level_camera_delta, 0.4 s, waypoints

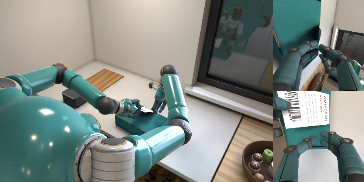R 109 722 888, -15 98 10, 62 1 78, 7, tips 0 -13 145, 12 12 147, -12 11 146. L 13 711 882, 58 55 59, 36 -83 43, 0, tips 0 7 145, 12 -6 147, -12 -5 147. Base. Camera 847, 0 56 83, 100 -1 0

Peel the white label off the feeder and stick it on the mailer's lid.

R460517533491501489499t500501500i500500499m500500500 L490530489488500510500t500492497i500506498m500507497
